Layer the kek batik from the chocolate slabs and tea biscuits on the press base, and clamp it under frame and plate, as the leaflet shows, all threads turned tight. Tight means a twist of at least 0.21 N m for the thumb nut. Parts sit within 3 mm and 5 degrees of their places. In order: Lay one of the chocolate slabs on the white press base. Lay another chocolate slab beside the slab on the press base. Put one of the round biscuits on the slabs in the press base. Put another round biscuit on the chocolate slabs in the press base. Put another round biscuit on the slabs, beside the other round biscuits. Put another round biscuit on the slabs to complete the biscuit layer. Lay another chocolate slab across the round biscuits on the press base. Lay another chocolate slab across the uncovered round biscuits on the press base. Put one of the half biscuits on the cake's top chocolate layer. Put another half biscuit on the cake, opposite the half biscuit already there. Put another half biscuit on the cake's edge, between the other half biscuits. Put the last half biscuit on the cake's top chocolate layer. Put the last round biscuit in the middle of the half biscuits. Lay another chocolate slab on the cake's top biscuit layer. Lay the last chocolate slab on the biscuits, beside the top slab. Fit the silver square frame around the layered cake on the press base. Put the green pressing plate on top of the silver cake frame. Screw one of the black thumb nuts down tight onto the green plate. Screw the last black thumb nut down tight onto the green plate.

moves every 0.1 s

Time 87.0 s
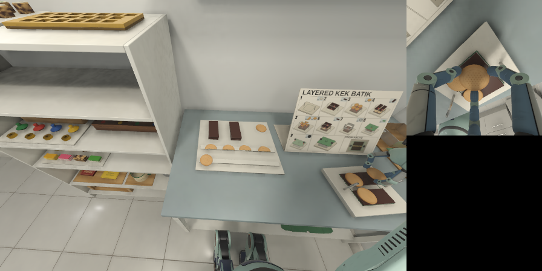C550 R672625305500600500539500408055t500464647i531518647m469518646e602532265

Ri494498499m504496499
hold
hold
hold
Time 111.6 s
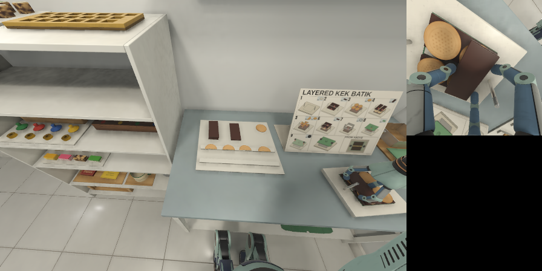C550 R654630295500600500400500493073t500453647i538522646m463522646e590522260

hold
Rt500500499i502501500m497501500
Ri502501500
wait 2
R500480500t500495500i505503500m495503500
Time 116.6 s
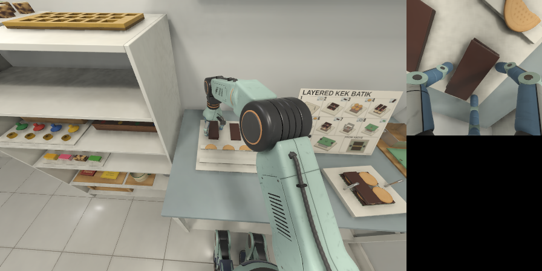C550 R513635377500600500400500502088t500448646i545526646m455526646e536548297

Rt500507500i494496500m506496500
Rt500501500i498498500
Rt500503499i497497499m502497499
Rt500507499i494495499m505496499
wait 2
Rt500506500
Ri497496500m503496500
hold
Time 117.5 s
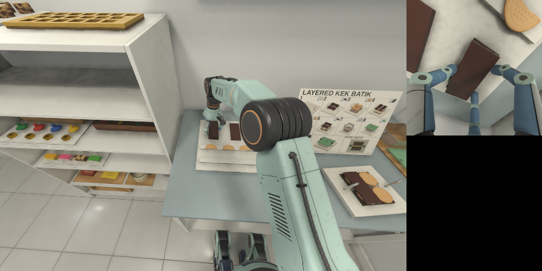C550 R513634377500600500400500502070t500456647i536522646m464522646e536548297

R500496500
R500488500
R500475500t500506499i497495499m502495499
R501460500500501500500
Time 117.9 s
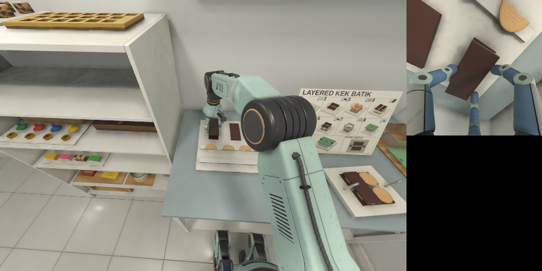C550 R514627377500600500400500502070t500456647i536522646m464521647e536547296

R511454495500506500500
R529457486500516500500
R546469478499524500500
R556485474499527500500i498495499
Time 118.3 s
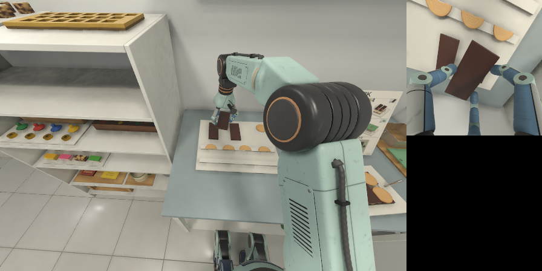C550 R528611370500600500404500528069t500455647i536521646m464521646e543535289

R560497471499529500500
R561500471499530500500
R561499471499531499500
R561499471499532499500
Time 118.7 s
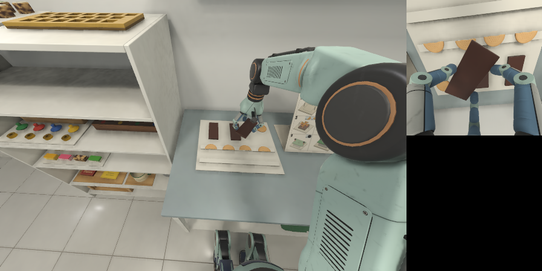C550 R551611359499600500422499563070t500455647i536521646m464521646e553524277

R560499470499532499500
R561500470499533499500
R561500471499534499500
R561500471500535499500
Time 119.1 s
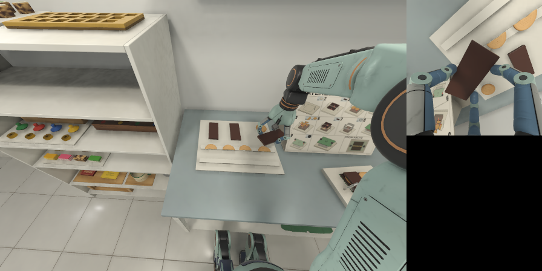C550 R580611345499600500468500595070t500455647i536521646m464521646e561518267

R561499471500535499500
R561499471499535499500
R560500471499535500500
R561500471499535500500
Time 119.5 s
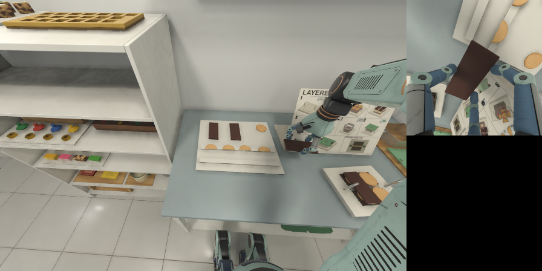C550 R606611332499600501521500598070t500455647i536521646m464521646e567516262

R561500471499534499500
R561500471499534499500
R561500471499533499500
R561500471499532499500
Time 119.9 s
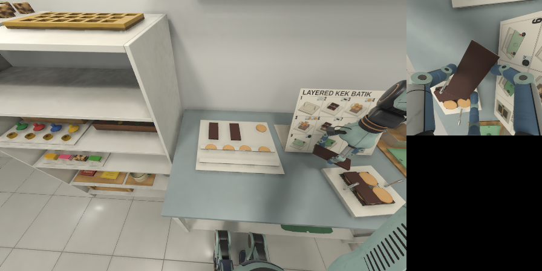C550 R629611321499600500561500579070t500455647i536521646m464521646e576517261

R561500470500532499500
R562501470500532499500
R561501471499530499500
R561501471499528499500
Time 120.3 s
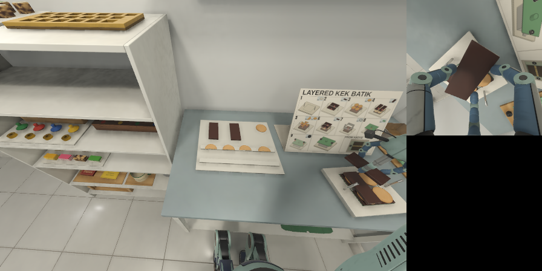C550 R656611308499600500591501542070t500455647i536521646m464521646e588522261

R556508473500526499500
R548521476500524499500
R533530484499518499500
R516532493
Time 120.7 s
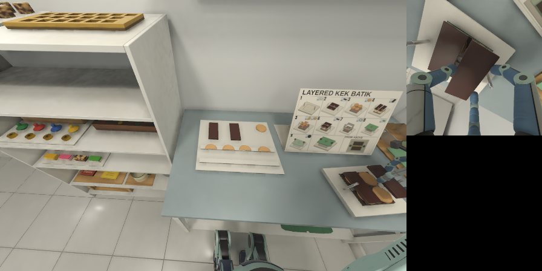C550 R677621297499600500600501507070t500455647i536521646m464521646e602530261

R503524499500502499500
R499511501
hold
hold
hold
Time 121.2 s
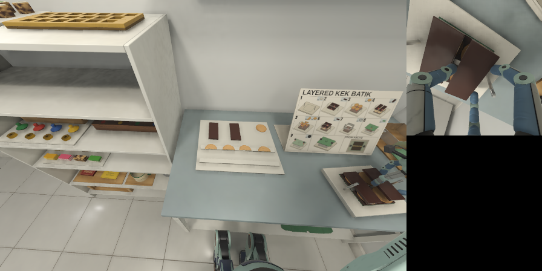C550 R677625297500600500600500506070t500455647i536521646m464521646e604532262

hold
R500500500
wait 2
R501506499
R502511498500499500500
R501512499
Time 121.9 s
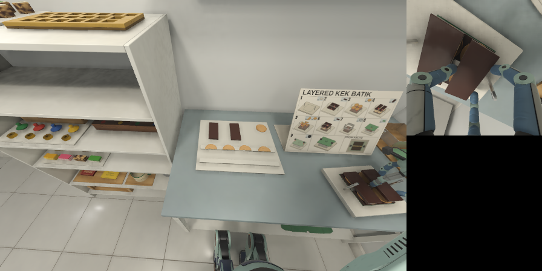C550 R677627297500600500600500507070t500455647i536521646m464521646e605533262

R500509500
R500505500
hold
hold
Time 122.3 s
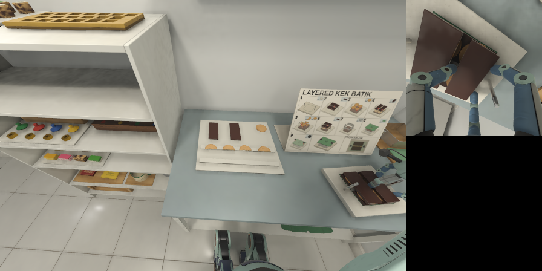C550 R677630297500600500600500507070t500455647i536521646m464521646e606534263

Rt500505499i499497500m501497500
Rt500502500i500499500m500499500
Rt500499500i501501500m499501500
Rt500498500i502501500m498501500
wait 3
R499482500t500506500i496497500m504497500
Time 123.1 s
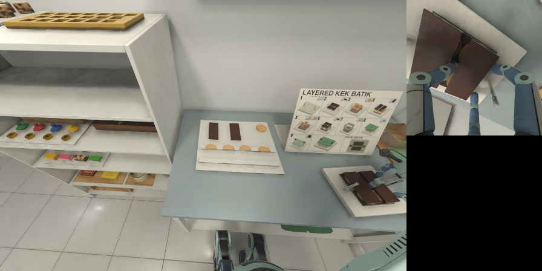C550 R677630297500600500600500507074t500453647i538522646m462522646e606534263

R497464502t500511500
R484455507500499500500t500505500m504498500
R470459514500497501500t500505500i496498500m504498500
R456474521500496501500t500506499i493496499m507496499
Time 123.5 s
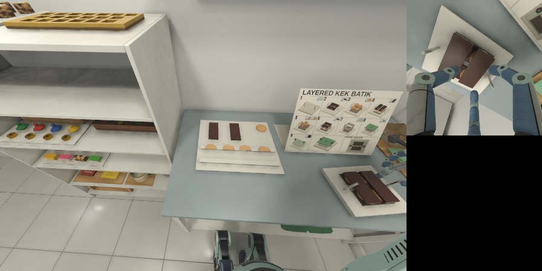C550 R671614300500600500600500510062t500461647i534520646m466519647e598527261

R446490525500495500500t500515496i483490495m517490495
R442498526500494500500t500504499i496497499m505497499
R442500526500493501500t500496501i504502501m496503501
R442500527500493501500i508505503
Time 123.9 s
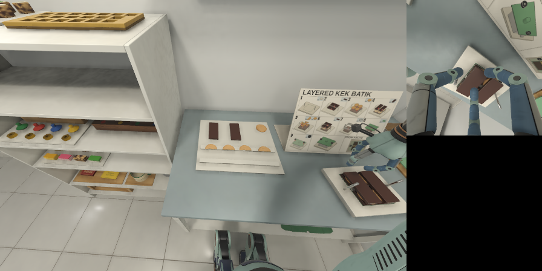C550 R647611311501600500598499518045t500468645i526515645m474515645e583519261

R442500527500493501500
R441500527500493501500
R442500527500493501500
R442500526500493501500
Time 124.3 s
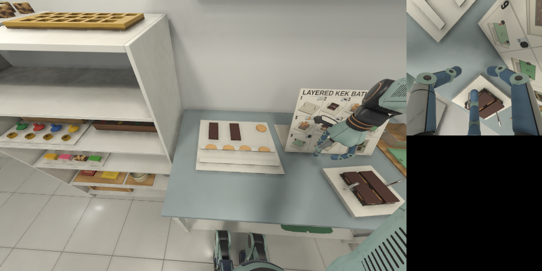C550 R621611322501600500596499528055t500465646i531518647m470518646e572516260

R442500526500492501500
R442500527500492501500
R442500527500493501500
R443503526500494501500
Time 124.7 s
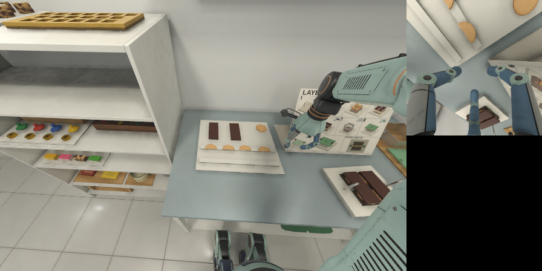C550 R593611335501600500592499540055t500464646i531518647m470518646e564515261

R445509525500494501500
R459525519501496501500
R474539512501497501500
R488540506
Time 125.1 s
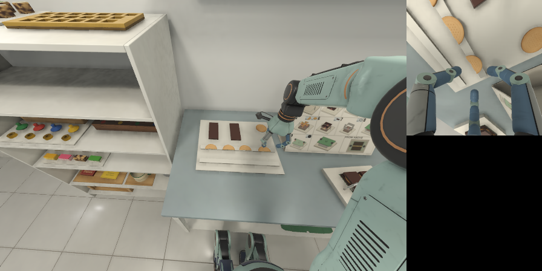C550 R578623342501600500589500546055t500464646i531518647m470518646e561518268

R496531502
R500517500
hold
hold
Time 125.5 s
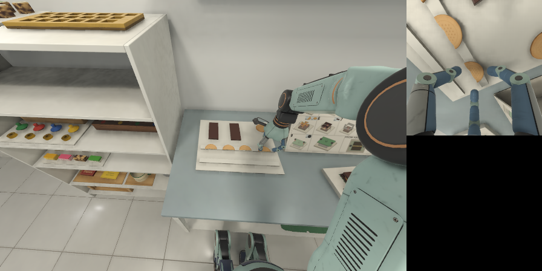C550 R577629343500600500589500546055t500464646i531518647m470518646e562521272

hold
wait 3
R499508498
R499516497500501500500
R499517498
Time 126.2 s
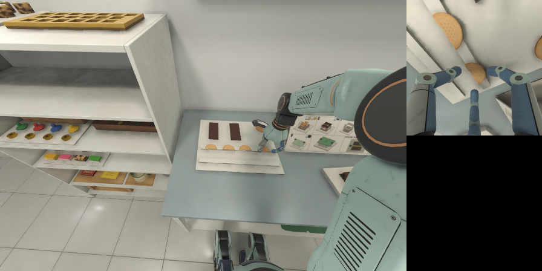C550 R577632342500600500589500545055t500464646i531518647m470518646e562521273

R500513499
R500508499
R500503500
hold
